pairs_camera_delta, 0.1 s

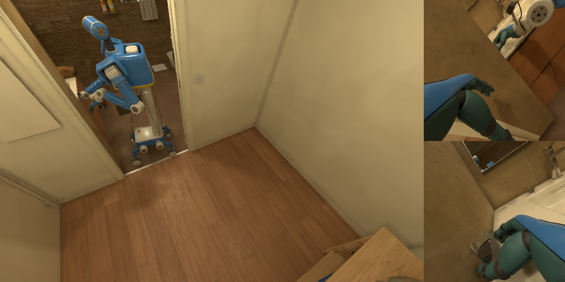R -1385 -291 1657, 12 92 -38, -99 8 -12, 46, tips 15 13 124, 21 74 125, 4 74 125. L -1085 -290 1646, -4 63 77, 94 -23 23, 96, tips 15 12 123, 21 -106 124, 4 -106 125. Base. Camera 2065, 4 -63 -77

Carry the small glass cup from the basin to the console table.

R: position x=+0 y=+0 z=+0 grip=-1 thumb thumb_x=+0 thumb_y=+0 thumb_z=+0 index index_x=+0 index_y=-1 index_z=+0 middle middle_x=+0 middle_y=+2 middle_z=+0 | L: position x=+0 y=+0 z=+0 rotation rx=+0.0 ry=+0.0 rz=+0.0
